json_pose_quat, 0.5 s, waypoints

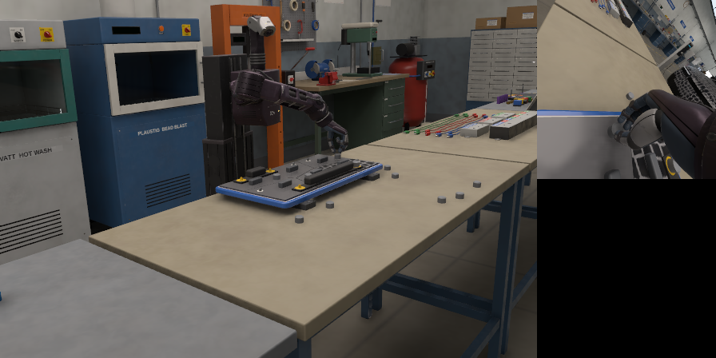R 446 -144 75, 0 0 -100, 81 59 0, 9, tips 13 26 104, 20 50 105, 5 47 105, -8 34 55, -18 33 50. Base. Camera 1048 -1898 468, -44 86 -26, 89 45 -3
{"arm": {"position": [0.446, -0.144, 0.075], "rotation": [0.000, -0.454, -0.891, 0.000], "gripper": 0.009, "thumb": [0.013, 0.026, 0.104], "index": [0.020, 0.050, 0.105], "middle": [0.005, 0.047, 0.105], "ring": [-0.008, 0.034, 0.055], "little": [-0.018, 0.033, 0.050]}, "base": [0.000, 0.000, 0.000]}

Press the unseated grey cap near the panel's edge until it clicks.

{"arm": {"position": [0.446, -0.144, 0.059], "gripper": 0.003, "thumb": [0.013, 0.030, 0.103], "index": [0.020, 0.043, 0.105], "middle": [0.005, 0.041, 0.104], "little": [-0.017, 0.033, 0.050]}}
